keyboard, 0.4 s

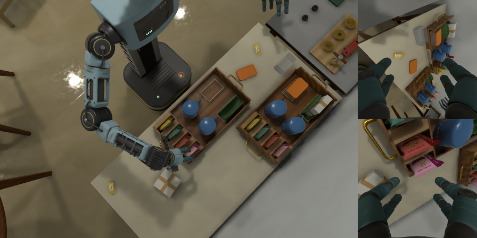R 3 1061 -10, 40 91 -1, 85 -37 37, 63, tips 19 -40 131, 19 40 131, -19 40 131, -19 -40 131. L 425 1027 658, 22 71 -67, 29 -70 -65, 94, tips 19 55 131, 19 -55 131, -19 -55 131, -19 55 131. Base. Camera 2021, -1 99 15, 100 1 0

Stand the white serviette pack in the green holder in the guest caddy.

R> a44 f21 s45 k11 q12 j3
